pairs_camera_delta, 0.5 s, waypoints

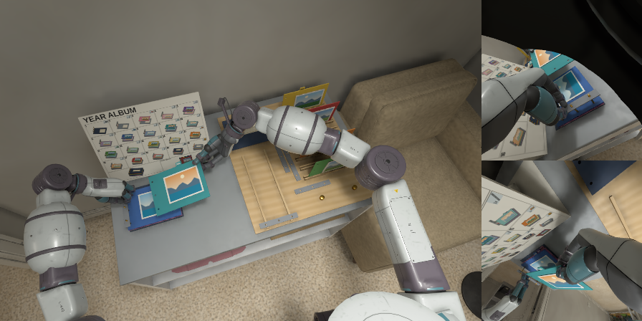R -154 5 1037, -81 58 -10, 15 38 91, 0, tips 22 49 153, 30 66 155, 6 68 154. L -430 143 1048, 3 43 90, -96 27 -10, 0, tips 22 -48 152, 30 -67 153, 6 -71 154. Base. Camera 1080, 0 -44 -90

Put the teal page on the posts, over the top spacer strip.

R: position x=+0 y=+0 z=+0 rotation rx=-0.1 ry=-0.1 rz=+0.0 thumb thumb_x=+4 thumb_y=+23 thumb_z=-9 index index_x=-1 index_y=-15 index_z=-6 middle middle_x=+0 middle_y=-7 middle_z=-4 | L: position x=-1 y=+6 z=+11 grip=-1 thumb thumb_x=+1 thumb_y=-6 thumb_z=-2 index index_x=+0 index_y=+2 index_z=-1 middle middle_x=+0 middle_y=+3 middle_z=-1 | base forward=+0 left=+0 turn_left=+0.0
